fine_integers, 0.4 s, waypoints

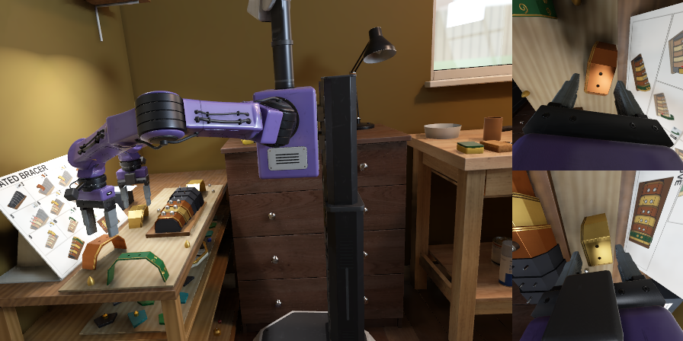R 583 25 79, 0 0 -100, 97 24 0, 65. L 553 292 92, 0 0 -100, 98 -22 0, 64. Base. Camera -12 1118 444, 15 -96 -24, -99 -13 -8
58262,2538,7894,19419,24688,17,6455,55299,29179,9235,-24485,-19647,-39,6448,0,0,0

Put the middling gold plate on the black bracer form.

58341,2595,6873,19365,24722,28,3755,55292,29182,9264,-24485,-19648,-37,6448,-32,0,6
